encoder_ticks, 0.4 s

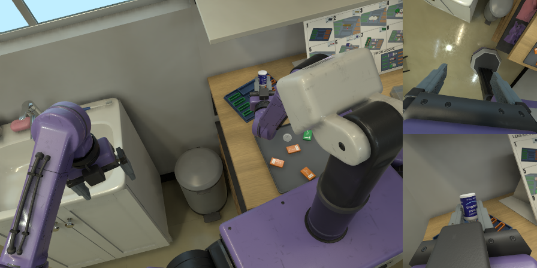R joints 108 -12 8 90 -111 -92 -167, 656 -223 928, 89 -45 -3, -45 -89 0, 31. L joints 159 80 60 120 9 -158 -67, 340 341 1205, 0 0 -100, 0 -100 0, 94. Torso joints 768. Base. Camera -71 197 1827, 56 -12 -82, -39 -91 -14
3277,1911,2139,3068,790,998,144,31,3852,2955,2732,3412,2152,248,1288,94,768,0,0,2048

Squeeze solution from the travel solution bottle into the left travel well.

3277,1911,2139,3068,790,998,144,1,3852,2955,2732,3412,2152,248,1289,94,768,0,0,2048
